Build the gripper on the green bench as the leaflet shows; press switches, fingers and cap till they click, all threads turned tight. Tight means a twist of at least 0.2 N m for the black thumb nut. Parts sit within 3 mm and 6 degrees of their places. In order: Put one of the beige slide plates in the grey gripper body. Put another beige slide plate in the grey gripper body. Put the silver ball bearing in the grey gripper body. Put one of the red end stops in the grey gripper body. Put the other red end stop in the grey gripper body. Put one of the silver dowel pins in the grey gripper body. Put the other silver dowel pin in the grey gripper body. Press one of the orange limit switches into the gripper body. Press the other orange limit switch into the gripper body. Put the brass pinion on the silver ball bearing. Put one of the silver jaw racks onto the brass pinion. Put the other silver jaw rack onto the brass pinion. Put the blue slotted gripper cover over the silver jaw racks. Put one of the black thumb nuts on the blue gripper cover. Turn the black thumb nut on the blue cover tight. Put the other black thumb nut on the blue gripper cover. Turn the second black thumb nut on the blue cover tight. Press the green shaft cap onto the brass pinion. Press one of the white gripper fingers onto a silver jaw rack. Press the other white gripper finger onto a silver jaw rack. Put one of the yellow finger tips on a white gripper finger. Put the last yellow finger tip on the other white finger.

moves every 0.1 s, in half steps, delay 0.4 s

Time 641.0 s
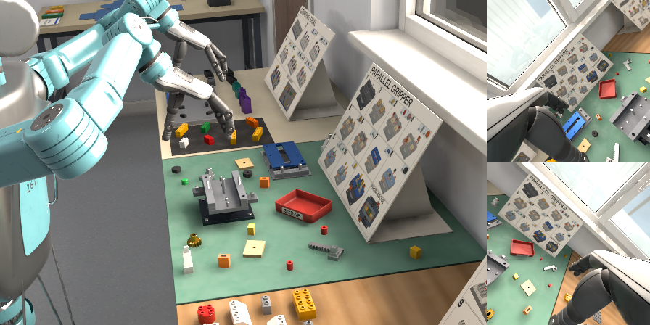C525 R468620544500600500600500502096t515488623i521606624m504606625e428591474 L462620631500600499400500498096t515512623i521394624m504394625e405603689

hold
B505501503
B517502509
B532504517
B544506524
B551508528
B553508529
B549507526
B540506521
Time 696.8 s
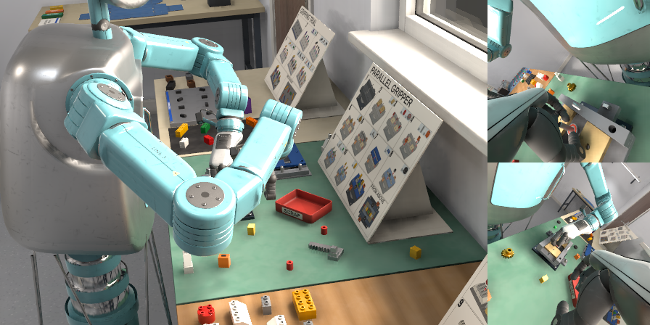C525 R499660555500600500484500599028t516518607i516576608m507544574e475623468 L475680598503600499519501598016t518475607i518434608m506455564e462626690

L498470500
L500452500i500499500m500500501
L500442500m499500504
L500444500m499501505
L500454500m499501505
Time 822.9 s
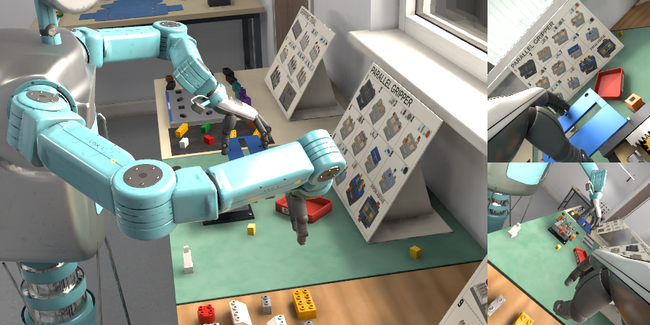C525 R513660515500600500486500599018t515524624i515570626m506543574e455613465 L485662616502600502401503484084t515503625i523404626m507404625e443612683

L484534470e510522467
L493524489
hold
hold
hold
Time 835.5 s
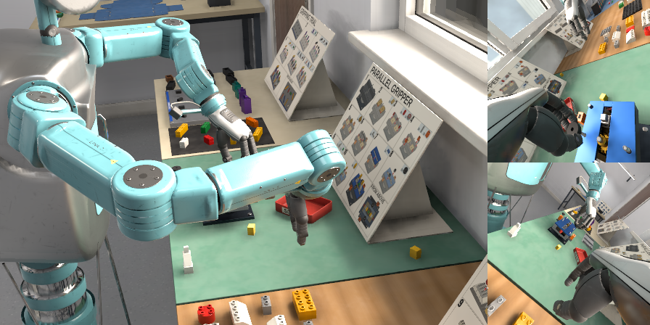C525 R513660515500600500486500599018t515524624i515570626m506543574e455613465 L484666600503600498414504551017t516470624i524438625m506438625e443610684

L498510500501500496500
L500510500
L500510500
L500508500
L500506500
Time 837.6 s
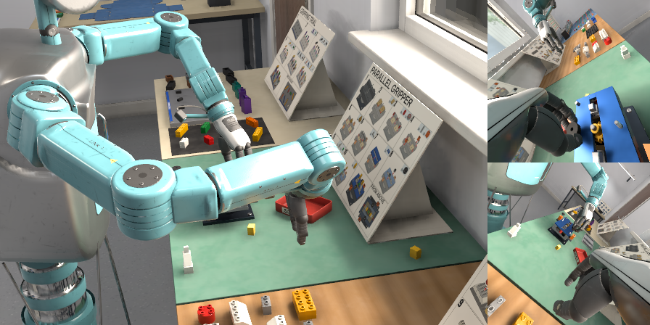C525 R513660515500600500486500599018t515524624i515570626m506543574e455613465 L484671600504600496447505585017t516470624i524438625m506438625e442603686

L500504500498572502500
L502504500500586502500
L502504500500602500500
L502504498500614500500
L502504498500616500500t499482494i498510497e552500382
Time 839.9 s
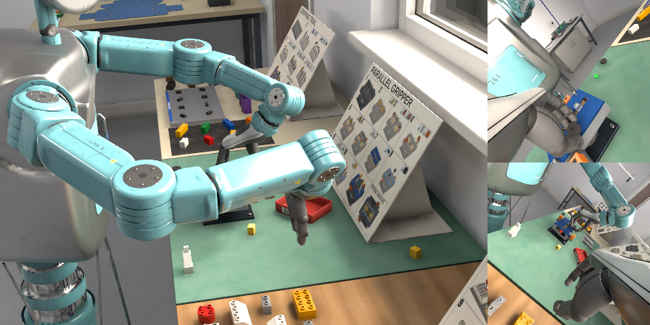C525 R513660515500600500486500599018t515524624i515570626m506543574e455613465 L484671600494600500599506489022t516473624i524435625m506436626e459613637

L500500500500498500500
L500498500500476500500m500498500
L500494500500446500500m501498500
L500494502500418500500t499500500e493504580
L500496502500402500500
L499496504500396500500
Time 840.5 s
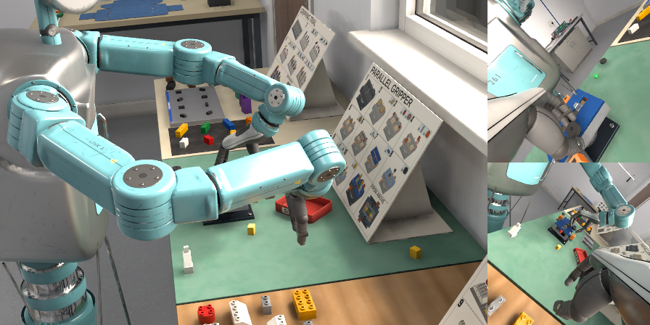C525 R513660515500600500486500599018t515524624i515570626m506543574e455613465 L484671600494600500599506492029t516476624i524431625m506432625e459613638

L500496502498394500500m500501500e462504616
L500498502498394500500
L498500502498394500500
L498500502498398500500e450482586
L498498502498406500500e461460565
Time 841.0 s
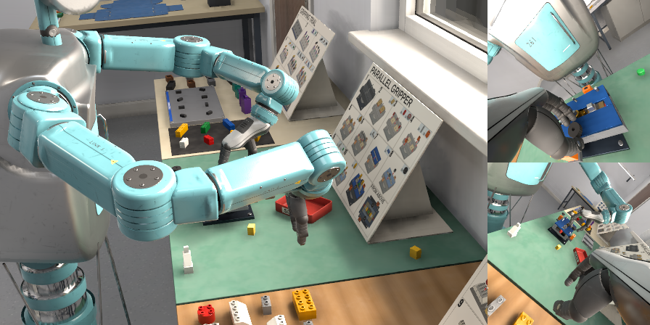C525 R513660515500600500486500599018t515524624i515570626m506543574e455613465 L484670600497600497574505567030t515476624i524431625m507430625e454614664

L498498500498416500500
L498500500498428500500
L498500500498436500500e492450513
L496500499500440500500
L496498497500436500500
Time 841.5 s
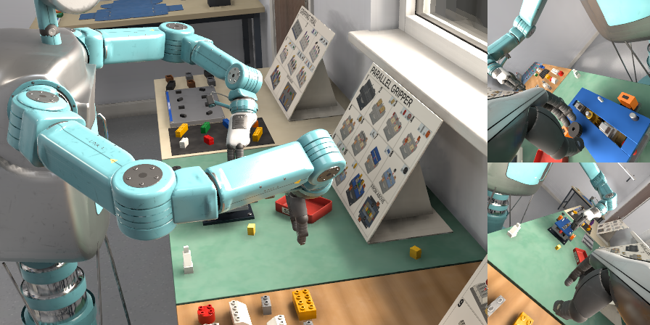C525 R513660515500600500486500599018t515524624i515570626m506543574e455613465 L484670600501600496492504600030t515476624i524431625m507431625e443608684

L498500498500432500500
L502498498498428500500
L502498498498414498500
L502498498500400498500e535540448
L501498496500394498500
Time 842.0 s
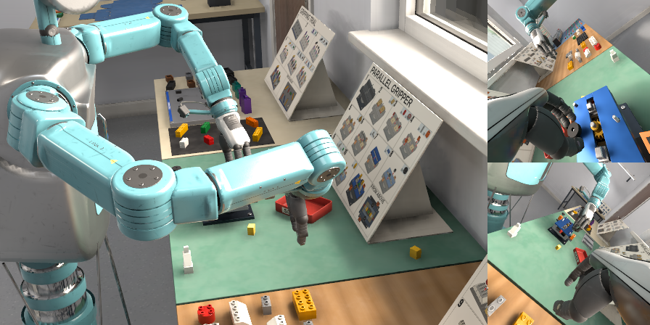C525 R513660515500600500486500599018t515524624i515570626m506543574e455613465 L483670600503600497437504578030t515476624i524431625m507431625e442604686

L501500496500394500500e549532408
L500502498500394500500e544530399
L500502498502394500500e542502395
L498506498502404500500e537478402
L500506498502420500500e527468419
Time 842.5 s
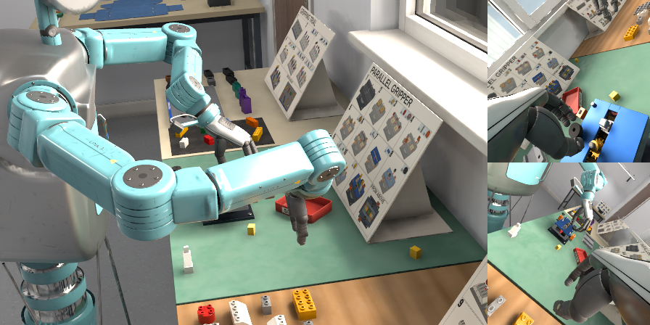C525 R513660515500600500486500599018t515524624i515570626m506543574e455613465 L484670600505600500400505504030t515476624i524431625m507431625e450615671

L500506500502452500500
L500502500502482500500
hold
hold
Lt500498500i500502500m500502500
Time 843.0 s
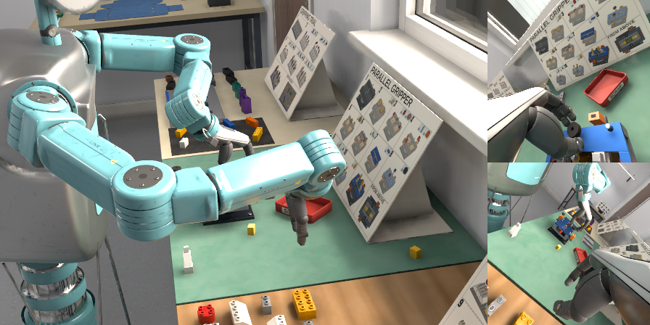C525 R513660515500600500486500599018t515524624i515570626m506543574e455613465 L484671599504600503431505428030t515476624i524431625m507431625e458613650

Lt500496500i500505500m500505500
Lt500496500m500505500
Lt500496500i500505500m500505500
Lt500496500i500501500m500500499
hold
Li499503499m500503499
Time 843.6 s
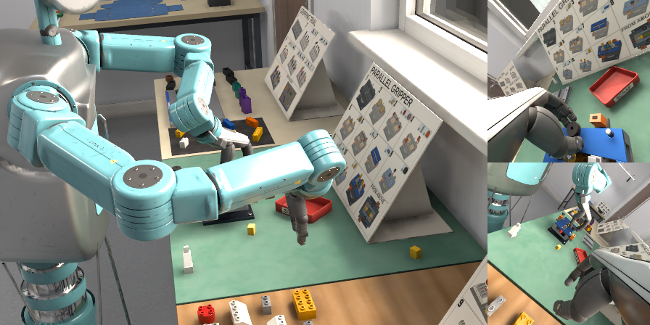C525 R513660515500600500486500599018t515524624i515570626m506543574e455613465 L484671600504600504433505426023t515473624i524435626m507434626e458613650

Lt501491497i499507498m499508498
Lt501488496i499509497m499510497
Lt501488496
Le496518501
L500498500500502500500t501485496i498509498m500508497
L500500500500526500500t501483495m500509497e493512523
L500500500500558500500t501485495
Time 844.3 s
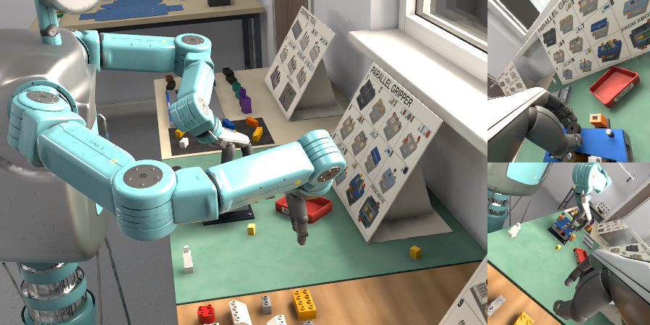C525 R513660515500600500486500599018t515524624i515570626m506543574e455613465 L484671600503600504433505426018t515470624i524437625m506436625e458613650

L500500500500584500500t501486495m500508497
L500500502500602500500t501485495e475460594
L498500502500610502500t502483495i499509497m500509497
L498500502500612502500e454458601
L498500502498612502500
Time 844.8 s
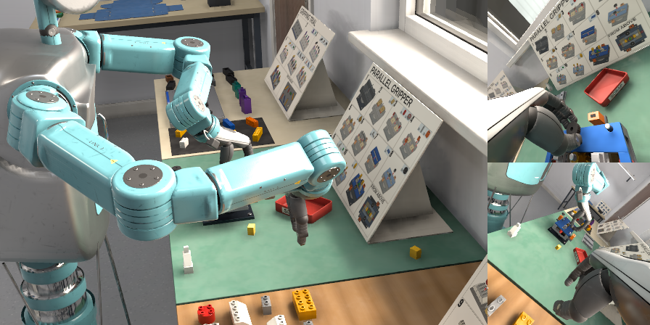C525 R513660515500600500486500599018t515524624i515570626m506543574e455613465 L484671600504600503415505448018t515470624i524437625m506437625e456613659

L498502502500610502500e457456567
L500502502498590502500
L500500502498564502500
L500500502498550502500e501454494
L498502500500546502500
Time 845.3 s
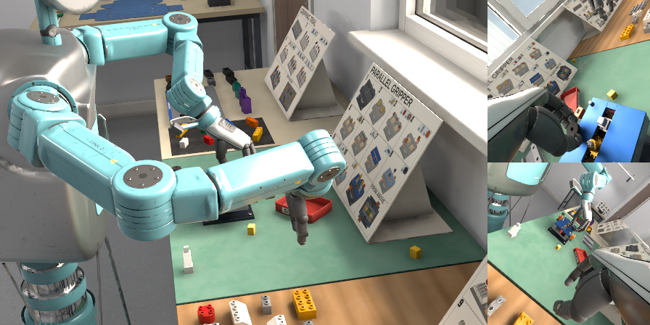C525 R513660515500600500486500599018t515524624i515570626m506543574e455613465 L484671600504600499411505545017t515470624i524438625m507437626e445602682

L500502502500544502500
L502502502500542500500e508480483
L502500500500540498500
L502500500500540500500e498562514
L502502500502540500500
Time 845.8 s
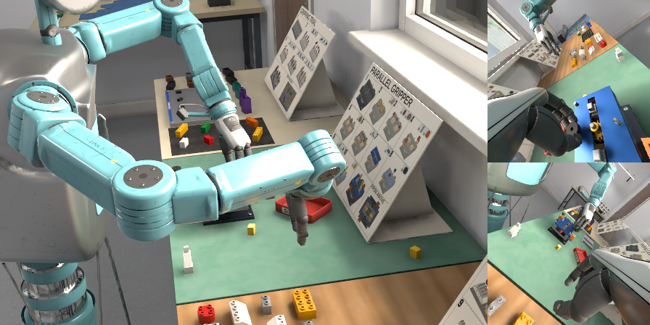C525 R513660515500600500486500599018t515524624i515570626m506543574e455613465 L484671600502600496449505586017t515470624i524438625m507436626e445589681

L500502502500540500500
L502502502500554500500
L502502500502580500500t500488496i498506498m499506497
L502502500502600500500t500486496i498508498m499507497e541538431
L502502500500608500500t500484495i498509497m500508496
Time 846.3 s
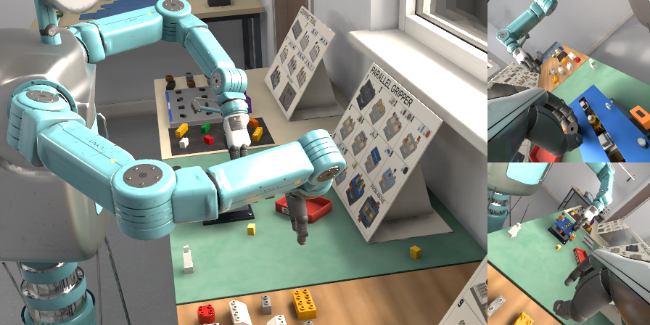C525 R513660515500600500486500599018t515524624i515570626m506543574e455613465 L484671600501600495483505598018t516470624i524438625m507437626e445600682

L502502498500612500500t500483495
L502502498500612500500i499510497e542504379
L502500498502608500500
L502500498502596498500t501483494m499508497
L502500498502572498500
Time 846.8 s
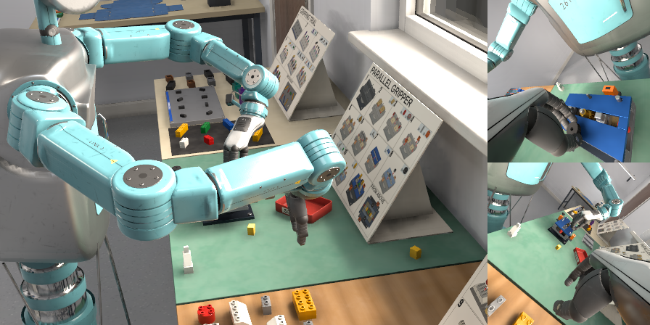C525 R513660515500600500486500599018t515524624i515570626m506543574e455613465 L484671600497600496560506580018t516470624i524437625m506437625e455610664

L502500498502538498500
hold
hold
Lt500485496i498508498m500507498
Lt500494499i499503499m500503499
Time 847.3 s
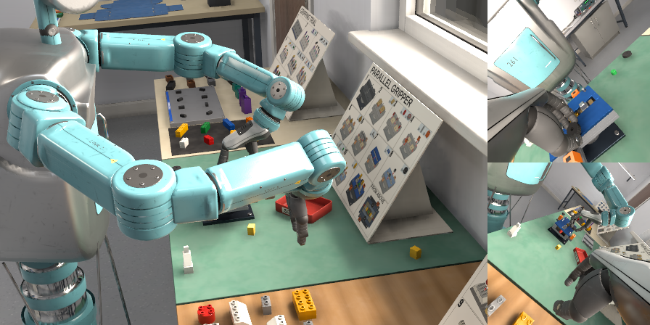C525 R513660515500600500486500599018t515524624i515570626m506543574e455613465 L484671600494600498599507511017t515470624i524438625m506437625e459610641

Lt500501500i500500499m500500499
Lt500501500i500499500m500499500
Lt500502500i500498500m500498500
Lt500502500i500498500m500498500
Lt500504500i500497500m500496500
Lt500503500i500497500m500497500
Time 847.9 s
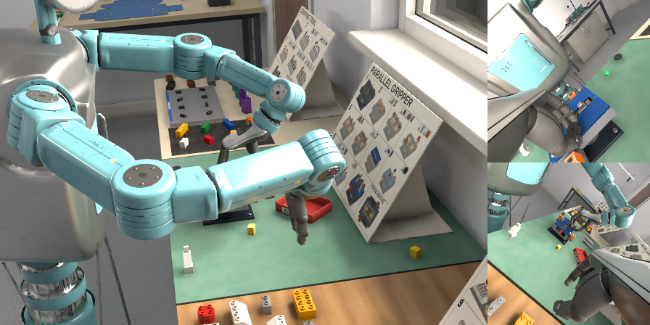C525 R513660515500600500486500599018t515524624i515570626m506543574e455613465 L484671600494600499599506509021t516472624i525436625m506435625e459610641

Lt500501500i500497500
Lm500499500
L500500500500498500500t500501500i499499500
L500498502500474500500e501494526
L500496502500442498500
L499494504500416498500
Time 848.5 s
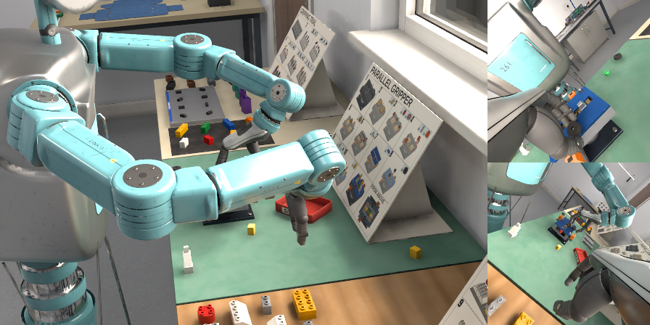C525 R513660515500600500486500599018t515524624i515570626m506543574e455613465 L484671600494600499599506509028t515475624i525431625m506431625e459610641

L498494502500398500500e473496611
L498496502498388502500
L498498502498386500500e452486617
L498500502498388500500
L498498502498392500500e453460583
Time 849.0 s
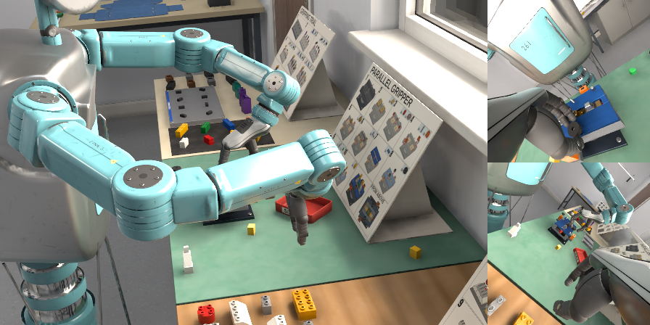C525 R513660515500600500486500599018t515524624i515570626m506543574e455613465 L484670600497600498579504561030t515476624i524431625m506431625e457609658

L496498499496414499500e467446552
L496498497496440499500
L498500500498456500500
L500500500500462500500e499448494
L500500500500464500500
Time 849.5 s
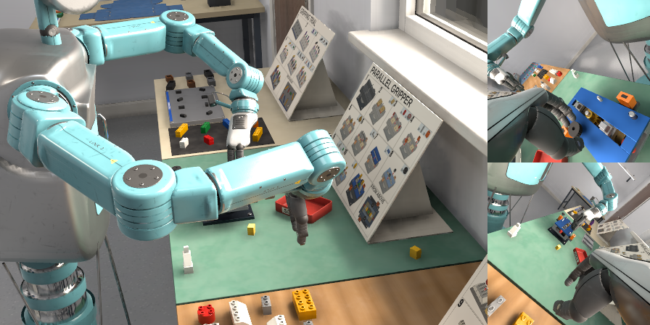C525 R513660515500600500486500599018t515524624i515570626m506543574e455613465 L484670600500600496495504600030t515476624i524431625m506431625e446601681

L498500500500464500500e503440480
L496500499500462500500e499462490
L496500499498462502500
L498498498498460500500e490552529
L502500500500460500500e490568529
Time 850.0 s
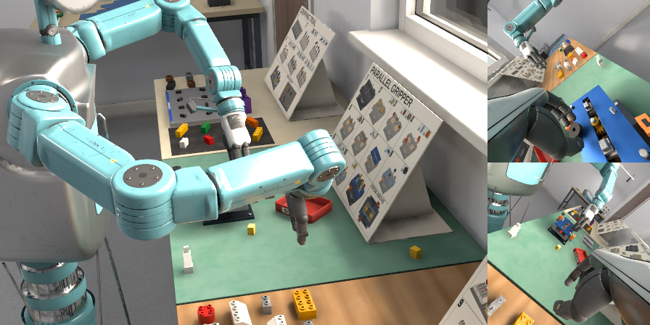C525 R513660515500600500486500599018t515524624i515570626m506543574e455613465 L484670600502600496460504591030t515476624i524431625m506431625e445587679

L504498501500460498500
L500500500500454498500
L498500498500428500500
L500500498500402500500e535542452
L503498496500390498500
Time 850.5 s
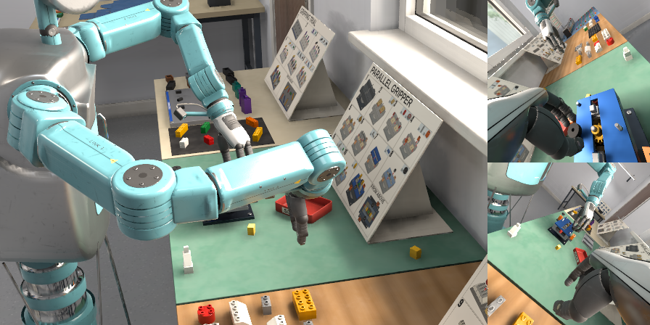C525 R513660515500600500486500599018t515524624i515570626m506543574e455613465 L484670600503600497430505571030t515476624i524431625m506431625e444596684

L501500496500388498500e553526404
L499502496500388500500e549522391
L501504496502390500500
L498508498502402500500e527514403
L498508498502422500500e521482420
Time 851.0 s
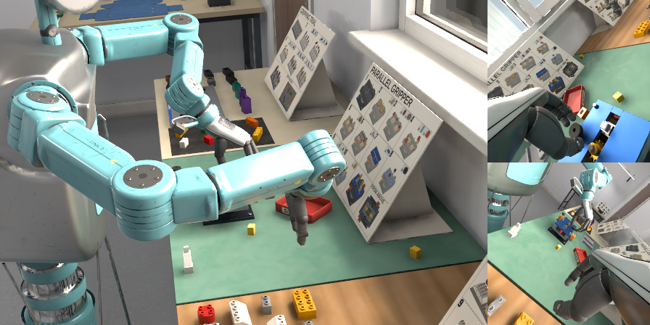C525 R513660515500600500486500599018t515524624i515570626m506543574e455613465 L484670600505600500400505494030t515476624i524431625m506431625e452607670

L500504500502456500500e512478453
L500502500
hold
hold
Lt500498500i500503500m500503500
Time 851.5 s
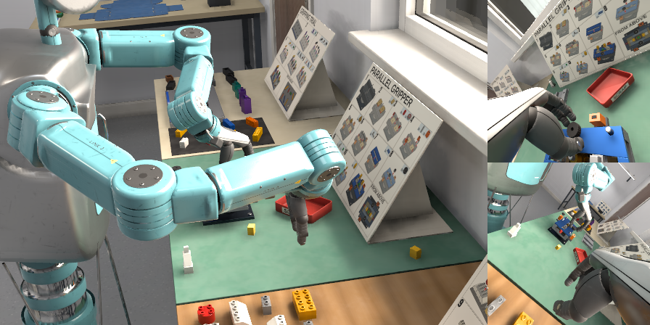C525 R513660515500600500486500599018t515524624i515570626m506543574e455613465 L484671599504600504433505426030t515476624i524431625m506431625e459608649

Lt500496500i500505500m500505500
Li500505500m500505500
Lt500497500i500505500m500505500
Lt500497501i500501500m500500499
hold
Lt500498499i500503499m500503499
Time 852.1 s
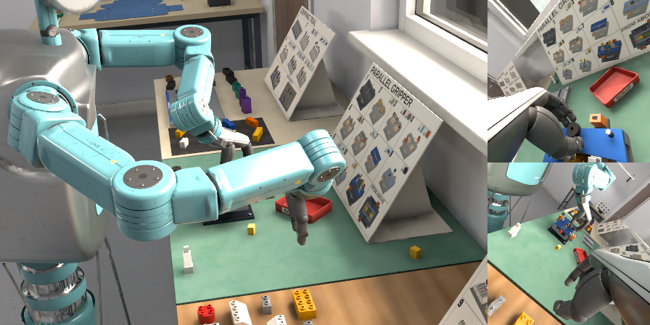C525 R513660515500600500486500599018t515524624i515570626m506543574e455613465 L484671599503600504433505426024t515473624i524434625m506434625e459607649

Lt501491497i499508498m500508498
Lt501484495i498511497m500511497
Lt501483494
Lt502482494i498510497m499510496
Le498516502
Lt502483495i499511497e496532503
L500500500500504500500e493532509
L500500500500532500500e492508527
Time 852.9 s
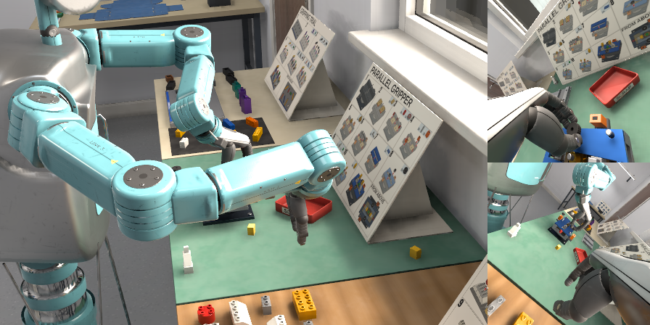C525 R513660515500600500486500599018t515524624i515570626m506543574e455613465 L484671600503600504433505426018t515470624i524437625m507437625e459607649

L498500500500564500500
L498500502500588500500
L500500502500604500500e474460593
L498500502500610500500
L498500502500612502500e453462597
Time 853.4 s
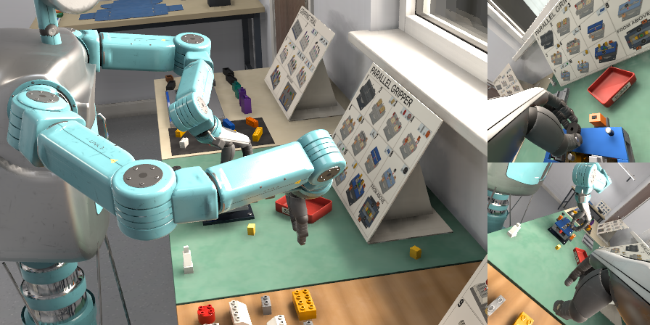C525 R513660515500600500486500599018t515524624i515570626m506543574e455613465 L484671600504600503422505438017t516470624i524438626m506437625e457611655

L500502502500612502500
L498502502500606502500e460456559
L500502502498580502500
L500502502498552502500e494460503
L500500502498538502500
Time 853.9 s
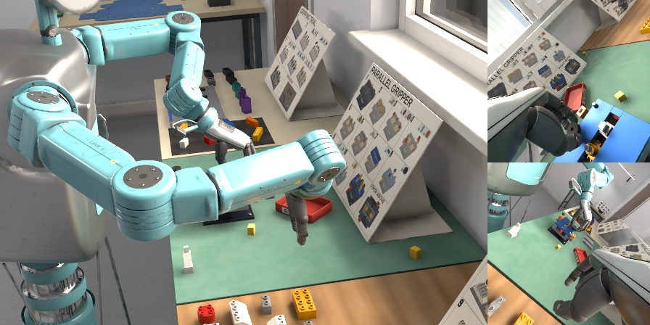C525 R513660515500600500486500599018t515524624i515570626m506543574e455613465 L484671600505600500405505530017t516470624i524438626m506437625e447601679

L500502500500534502500
L498502500500534502500
L498502502500534502500e511438459
L500502502502530500500e508456469
L502502502502526498500e505500491
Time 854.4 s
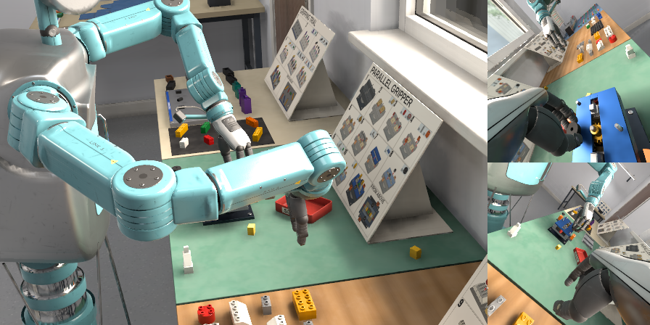C525 R513660515500600500486500599018t515524624i515570626m506543574e455613465 L484671600503600496438505578017t516470624i524438626m506437625e445589681

L502502500500526500500
L500502500500526500500
L500500502500526500500t500482494m500508497
L500502500500526500500
L500502500500526500500e499554510
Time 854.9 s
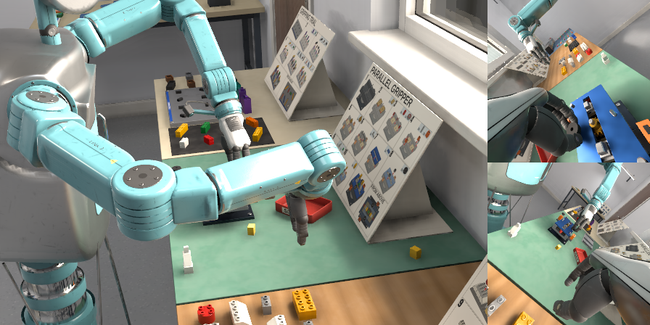C525 R513660515500600500486500599018t515524624i515570626m506543574e455613465 L484671600502600496462505592017t516470624i524438626m506438625e446586677

L502500500500526500500
L502502500500530500500e502544498
L502502500502556500500
L502502500502586500500
L504502501500604500500
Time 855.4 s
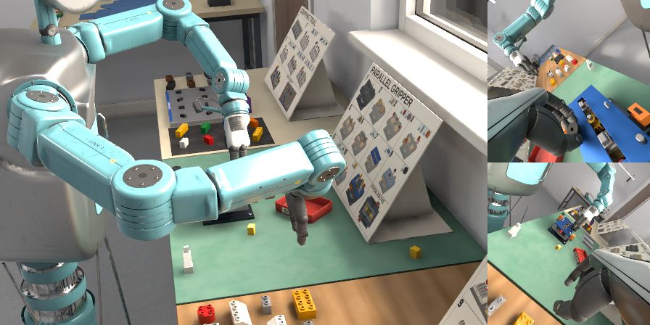C525 R513660515500600500486500599018t515524624i515570626m506543574e455613465 L484671600501600495485505599017t516470624i524438626m506438625e445599681

L504502501500610500500e547520401
L502502498500612500500
L502502498502612500500
L502502498502602500500e527490385
L502502498502586498500
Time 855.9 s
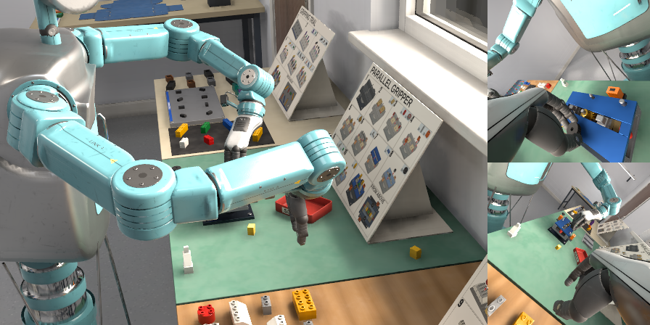C525 R513660515500600500486500599018t515524624i515570626m506543574e455613465 L484671600497600495551505586017t516470624i525438626m506437625e453610667

L502500498502554498500
L502500498502522498500
hold
hold
Lt500485495i498509497m500507498
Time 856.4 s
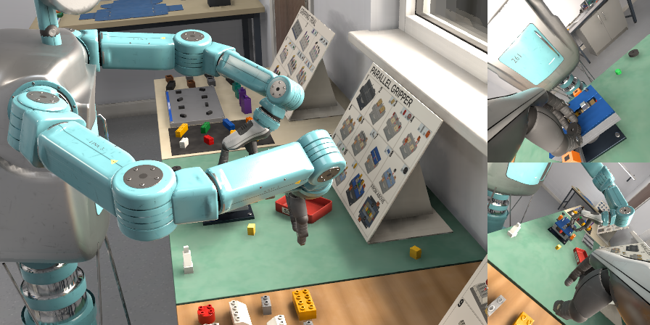C525 R513660515500600500486500599018t515524624i515570626m506543574e455613465 L484671600494600498599506514017t516470624i525438626m506438625e460609642

Lt500494498i499504499m500503499
Lt500501500i500499500m500499500
Lt500501500i500499500
Lt500502500i500499500m500498500
Lt500502500i500498500m500498500
Lt500505500i500496500m500495500
Lt499503500i499494499
hold
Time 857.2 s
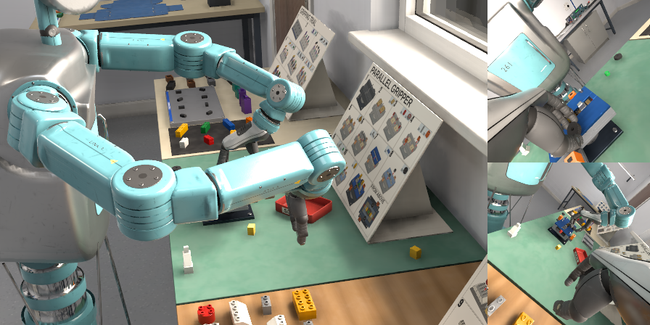C525 R513660515500600500486500599018t515524624i515570626m506543574e455613465 L484671600494600499599506509021t516472624i525436626m506436625e460609641

Li499498500
Lm501500500
L500498502500474500500i500501500
L500496502500442500500e492494559
L499494504500416500500
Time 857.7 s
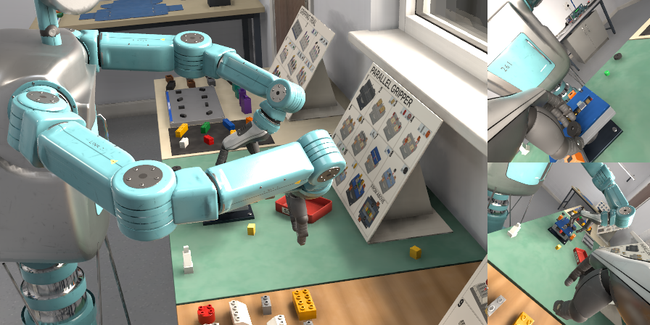C525 R513660515500600500486500599018t515524624i515570626m506543574e455613465 L484671600495600500599505509030t515475624i524430625m506431625e460609641

L498494502500398500500e475492612
L498496502498388500500
L498498502498388500500e454484615
L498498502498390500500
L498498502498392498500e455456579
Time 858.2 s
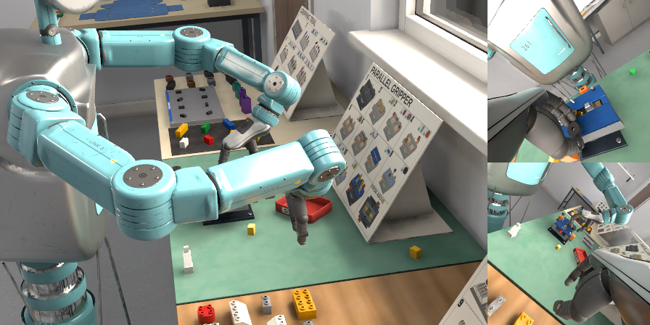C525 R513660515500600500486500599018t515524624i515570626m506543574e455613465 L484670600496600498579504561030t515476624i524431625m507431625e457608658

L498498500498414500500
L498498498496444499500
L498500500498462500500
L498500500498468500500
L498500500500468500500e502444486
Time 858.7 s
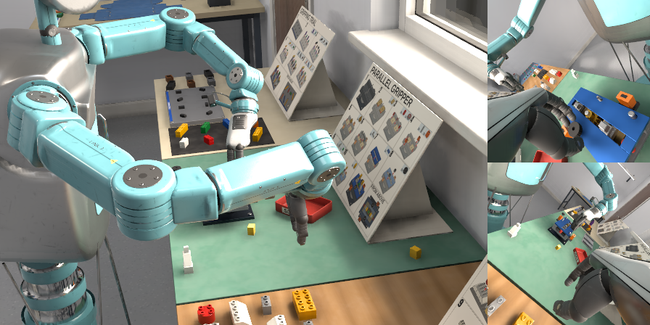C525 R513660515500600500486500599018t515524624i515570626m506543574e455613465 L484670600500600496496504600030t515476624i524431625m507431625e446600680

L500500498500468500500e506418469
L500498500500468500500e508414455
L498500502500470500500e501452476
L496502499500474502500e499488496
L498500500500474500500e495526520
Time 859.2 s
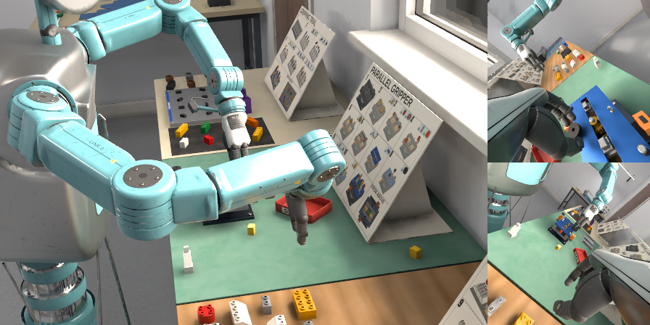C525 R513660515500600500486500599018t515524624i515570626m506543574e455613465 L484670600502600495464505593030t515476624i524431625m507431625e446586678

L500498498500474500500
L502502500500472500500
L502498500500472498500
L500498500500474498500
L500500500500474500500
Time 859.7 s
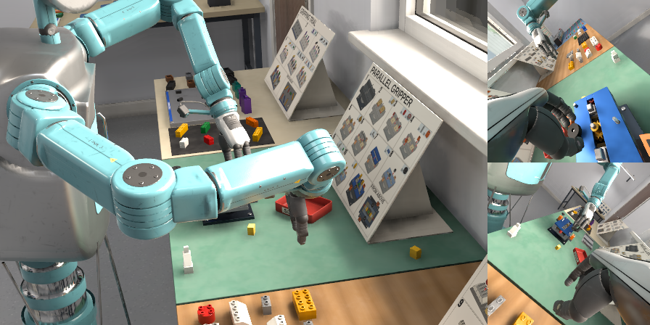C525 R513661515500600500486500599018t515524624i515570626m506543574e455613465 L483670600503600496442505581030t515476624i524431625m507431625e445584678

L500502500500464500500
L500502498500432500500e516538484
L498500498500404500500
L501498496500390498500e546538425
L501500496500388498500
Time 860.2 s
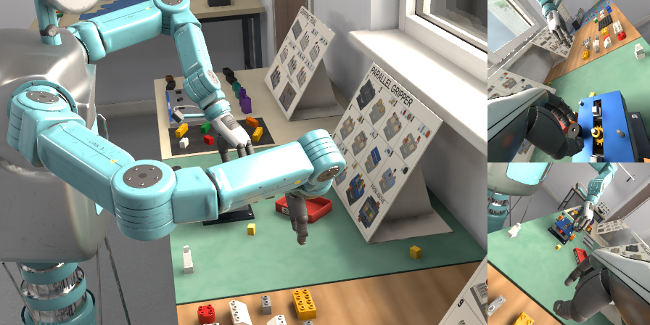C525 R513660515500600500486500599018t515524624i515570626m506543574e455613465 L484670600504600497422505562030t515476624i524431625m507431625e445594682

L501502496500388498500e546534397
L500504498502392500500
L500506498502404500500e524522408
L498508498502426500500e516494425
L498504498502460500500e510486455
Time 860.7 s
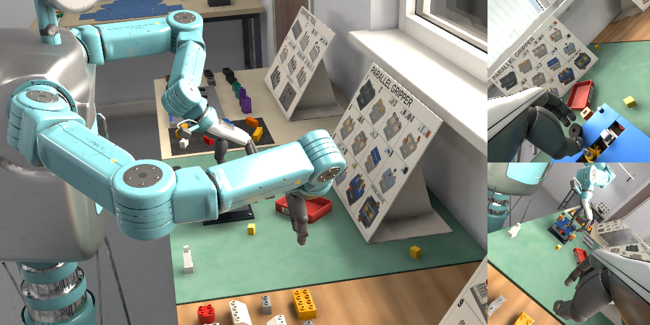C525 R513660515500600500486500599018t515524624i515570626m506543574e455613465 L484670600505600500404505471030t515475624i524431625m507431625e455604663

hold
hold
hold
Lt500497500i500503500m500504500
Lt500496500i500504500m500505500
